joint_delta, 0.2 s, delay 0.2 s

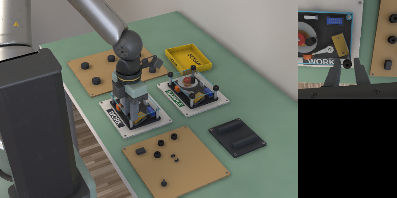R joints 15 45 -67 140 70 44 127, 137 -309 861, 0 0 -100, -99 -12 0, 25. Torso joints 528. Base. Camera -770 94 1657, 71 -36 -60, -46 -89 -2

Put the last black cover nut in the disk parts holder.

R512482517500485480392484
